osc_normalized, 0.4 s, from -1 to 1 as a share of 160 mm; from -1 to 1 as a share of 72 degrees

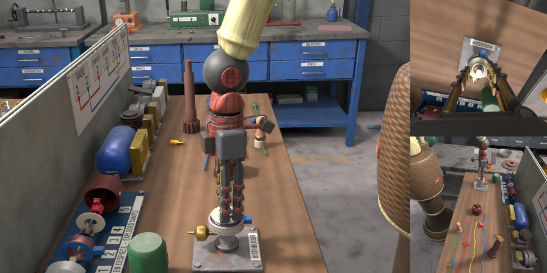R 490 269 914, 1 0 -100, -57 82 0, 46. Camera 278 955 1391, 32 -85 -41, -94 -33 -3

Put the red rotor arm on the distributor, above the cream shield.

[0.015, -0.040, 0.267, 0.000, 0.000, -0.003, 0.26]
